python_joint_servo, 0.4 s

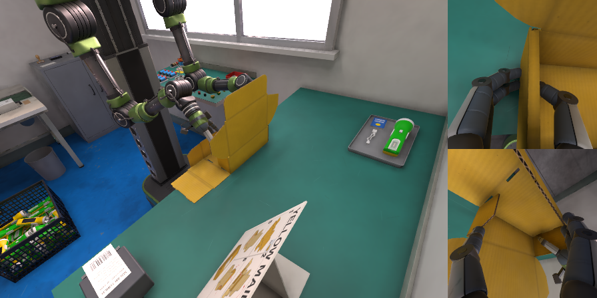R joints -18 5 114 -20 -77 -118, 566 -61 94, 27 36 -89, -80 60 0, 126, tips 0 -74 145, 12 73 147, -12 73 146. L joints 1 5 98 48 -72 69, 631 138 29, 64 -9 -76, -7 -100 5, 4, tips 0 13 141, 12 -8 144, -12 -9 143. Torso joints 585. Base. Camera 1082 -510 602, -57 53 -63, 74 66 -12
right.servo_j([-0.317, 0.093, 1.994, -0.348, -1.344, -2.059])
right.gripper.move(0.126)
right.move_thumb(0.000, -0.074, 0.145)
right.move_index(0.012, 0.073, 0.147)
right.move_middle(-0.012, 0.073, 0.146)
left.servo_j([0.015, 0.091, 1.703, 0.844, -1.264, 1.201])
left.gripper.move(0.004)
left.move_thumb(0.000, 0.013, 0.141)
left.move_index(0.012, -0.008, 0.144)
left.move_middle(-0.012, -0.009, 0.143)
torso.move(0.585)
base.move(0.000, 0.000, 0.000)

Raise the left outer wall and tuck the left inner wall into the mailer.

right.servo_j([-0.311, 0.096, 1.966, -0.331, -1.341, -2.064])
right.gripper.move(0.114)
right.move_thumb(0.000, -0.071, 0.147)
right.move_index(0.012, 0.072, 0.147)
right.move_middle(-0.012, 0.066, 0.149)
left.servo_j([-0.046, 0.082, 1.733, 0.695, -1.224, 1.269])
left.gripper.move(0.000)
left.move_thumb(0.000, -0.001, 0.136)
left.move_index(0.012, 0.009, 0.137)
left.move_middle(-0.012, 0.006, 0.138)
